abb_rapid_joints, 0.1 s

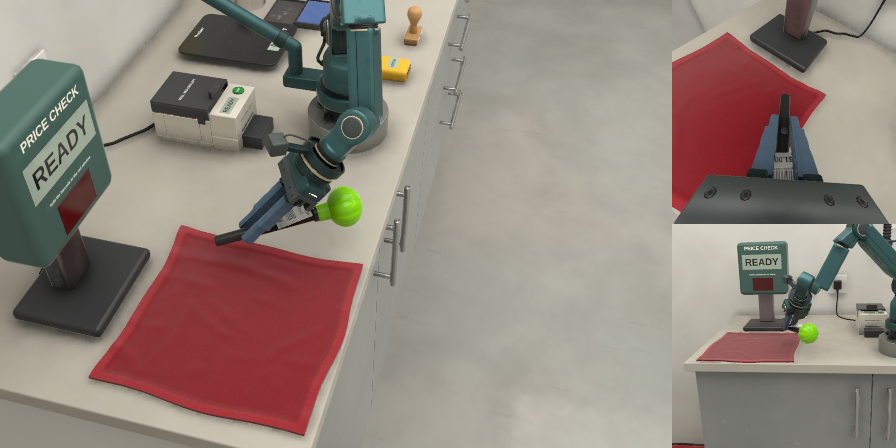R joints -20 37 113 -66 49 -48, 362 -58 67, 30 -62 -72, -87 -50 7, 16. Camera 1104 279 853, -69 -19 -69, -26 97 0
MoveAbsJ [-19.6,37.2,112.5,-66.2,48.7,-47.9], vmax, fine, tool0;
g_MoveTo 15.6;

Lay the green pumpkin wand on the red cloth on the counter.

MoveAbsJ [-14.2,48.5,90.5,-63.2,48.8,-63.0], vmax, fine, tool0;
g_MoveTo 0.0;
